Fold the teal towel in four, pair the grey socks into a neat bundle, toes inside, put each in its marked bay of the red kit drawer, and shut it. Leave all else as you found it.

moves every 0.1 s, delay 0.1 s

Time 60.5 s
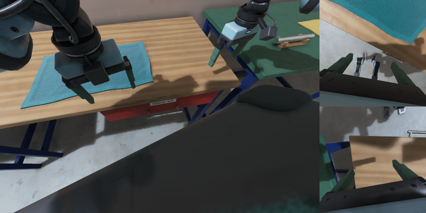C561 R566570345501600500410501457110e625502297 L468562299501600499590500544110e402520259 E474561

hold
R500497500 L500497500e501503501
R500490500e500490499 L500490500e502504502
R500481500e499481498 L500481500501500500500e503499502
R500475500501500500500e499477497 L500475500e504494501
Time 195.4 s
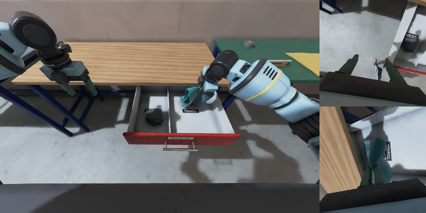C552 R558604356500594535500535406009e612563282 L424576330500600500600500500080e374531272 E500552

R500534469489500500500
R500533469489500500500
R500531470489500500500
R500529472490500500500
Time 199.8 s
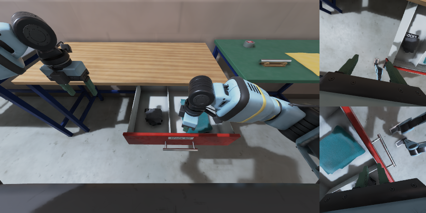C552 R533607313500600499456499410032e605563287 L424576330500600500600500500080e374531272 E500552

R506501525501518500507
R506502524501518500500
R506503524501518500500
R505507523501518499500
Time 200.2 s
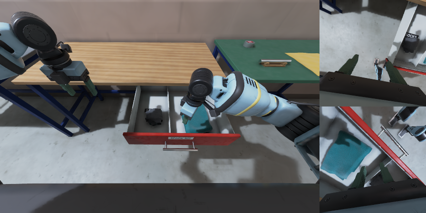C552 R536608323500600500433500425039e603564288 L424576330500600500600500500080e374531272 E500552

R505512521500518499506
R504515520501518499500e494502502
R504516520501518498500
R505516520501518498500
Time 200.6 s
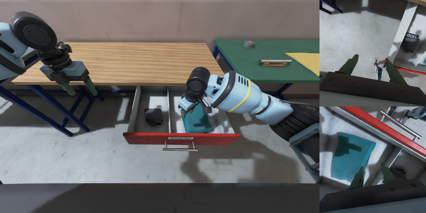C552 R538614331502600500418502443045e600565289 L424576330500600500600500500080e374531272 E500552

R504517519501518499505
R504516519501518499500
R504516520501518498500
R504516520501518498500
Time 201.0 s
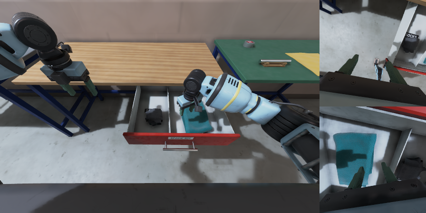C552 R540621339505600500405505468050e596568290 L424576330500600500600500500080e374531272 E500552

R505517519501518499504
R505516519501517499500
R504514517501516498500
R502510513501512499500
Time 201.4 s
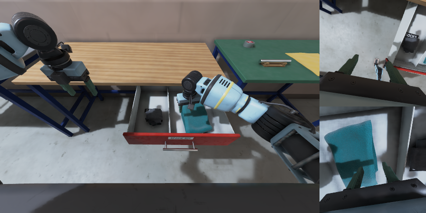C552 R542628347507600500400507493054e590570291 L424576330500600500600500500080e374531272 E500552

R501507508501507499500
R501503504501503500500
R500501501
R501500500500500500500
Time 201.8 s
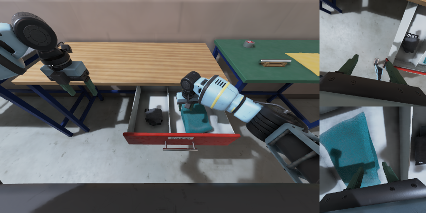C552 R542630350508600500400508500054e588571292 L424576330500600500600500500080e374531272 E500552

R500500500
hold
hold
hold
R501503500
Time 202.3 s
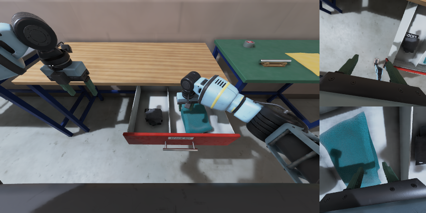C552 R542630350508600500400508500054e588571292 L424576330500600500600500500080e374531272 E500552

R501506501
R502512503
R502517504
R503520503
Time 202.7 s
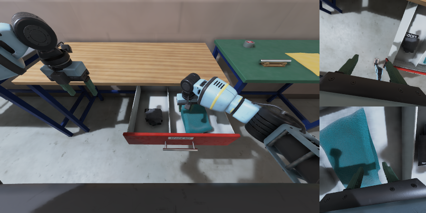C552 R543635351508600500400508500054e587572291 L424576330500600500600500500080e374531272 E500552

R502520502
R501518501e497503500
R500514501e497502500
R500509501
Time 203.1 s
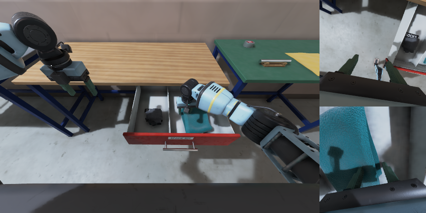C552 R543642351508600500400508500054e585574291 L424576330500600500600500500080e374531272 E500552

R501508500
hold
R501507500500500501486
R502507500
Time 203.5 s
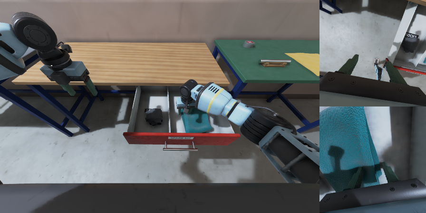C551 R543642352509600500400509500052e584574291 L424576330500600500600500500080e374531272 E500552

R502506499500500502475
R500507499499500503500
R500508499499500503490
R501507498500500503490
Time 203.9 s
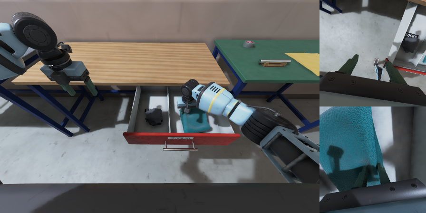C551 R545642352507600501400507501019e585574291 L424576330500600500600500500080e374531272 E500552

R501508498500500503490
R501508498499500502491
R501508498499500502494
R502508498499500502494
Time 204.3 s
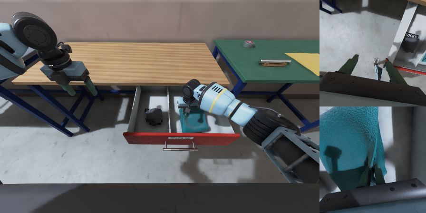C551 R545642352504600501400504500010e587575290 L424576330500600500600500500080e374531272 E500552

R502508498499500501495
R503505498499500500495
R504501498
R505494498
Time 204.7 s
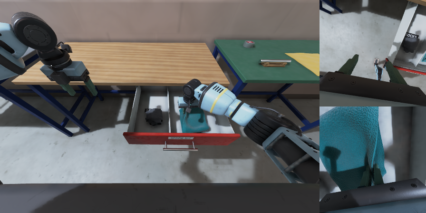C551 R545641352504600500400504500008e588574290 L424576330500600500600500500080e374531272 E500552

R506486499
R507479499500500499500
R508476500500500498500
R509476500500500497500
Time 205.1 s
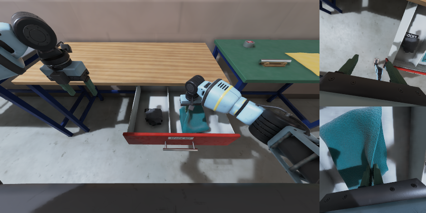C552 R548632351506600500400506500007e591571290 L424576330500600500600500500080e374531272 E500552

R508480500499500496500
R507485500
R504491500500500498500
R503496500
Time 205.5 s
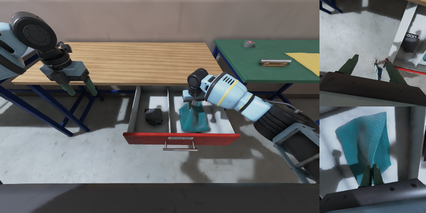C552 R551626351510600500400510500007e593568291 L424576330500600500600500500080e374531272 E500552

R500498500
hold
hold
R500500500
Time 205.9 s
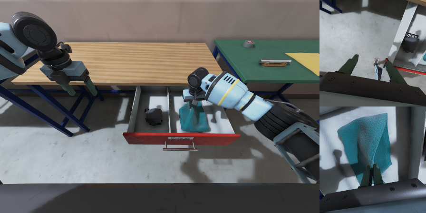C552 R551626351510599500401510500007e593568291 L424576330500600500600500500080e374531272 E500552

R499502500
R498505500500500501500
R495510500500500502500
R491515500500500503500
R489519500500500503500e494506499
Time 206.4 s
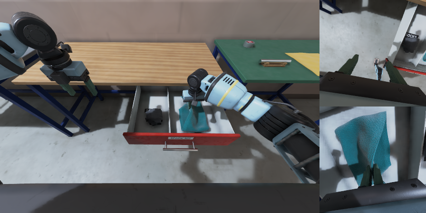C552 R548630351507600500400507500007e592570291 L424576330500600500600500500080e374531272 E500552

R490521500500501504500
R492520500500500504500
R494519500500500503500
R496514500500500503500
